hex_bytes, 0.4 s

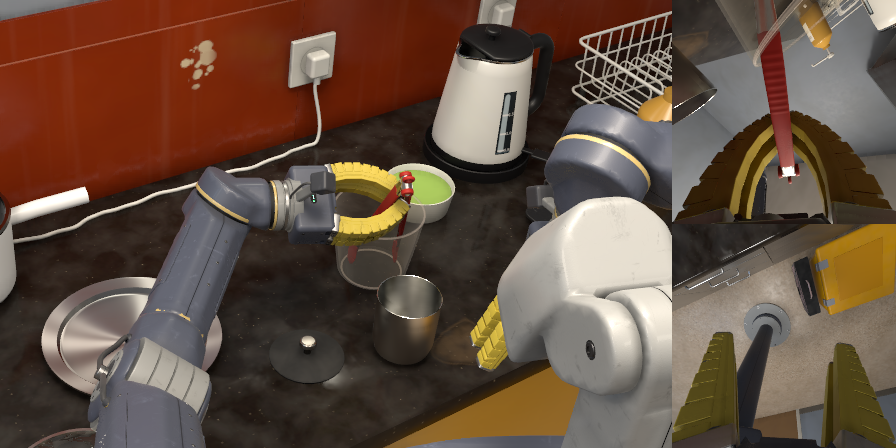R 284 772 815, 0 100 0, 99 0 13, 110. L 164 862 1179, 97 6 22, -16 -50 85, 0. Camera 1047, 5 61 79, 100 -9 0

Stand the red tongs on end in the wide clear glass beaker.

8008008008008008000027FF8057FB7FA7FA810731
